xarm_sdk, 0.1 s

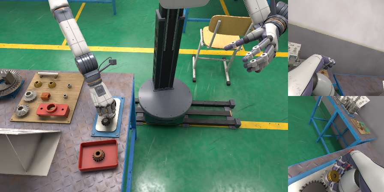R 492 -412 836, 0 0 -100, 91 41 0, 24, tips 15 27 124, 21 67 126, 4 65 125, -12 60 121, -28 62 109. L 602 -5 1184, 9 -89 -44, -93 8 -36, 96, tips 15 12 123, 21 -106 124, 4 -106 125, -13 -107 122, -28 -104 102. Base. Camera 1004 -337 1547, -62 10 -78, 15 99 0
right.set_servo_cartesian([491.6, -412.3, 835.5, -180.0, 0.2, 114.2])
right.set_gripper_position(212)
right.move_thumb(14.9, 27.1, 123.9)
right.move_index(21.3, 66.9, 125.8)
right.move_middle(3.7, 65.2, 124.9)
right.move_ring(-12.5, 59.8, 121.5)
right.move_little(-27.5, 61.6, 109.1)
left.set_servo_cartesian([602.4, -5.0, 1183.6, -140.9, -55.3, -128.6])
left.set_gripper_position(850)
left.move_thumb(15.0, 12.0, 123.1)
left.move_index(21.1, -105.6, 124.2)
left.move_middle(4.0, -106.2, 125.3)
left.move_ring(-12.6, -106.9, 121.5)
left.move_little(-28.1, -104.4, 102.2)
base.move(0.0, 0.0, 0.0)

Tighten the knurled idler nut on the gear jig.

right.set_servo_cartesian([491.5, -412.3, 835.6, -179.5, 0.0, 104.2])
right.set_gripper_position(75)
right.move_thumb(18.0, 46.3, 117.9)
right.move_index(20.3, 51.9, 120.8)
right.move_middle(4.1, 59.0, 123.0)
left.set_servo_cartesian([602.5, -5.1, 1183.6, -140.9, -55.3, -128.6])
base.move(0.1, 0.2, 0.0)
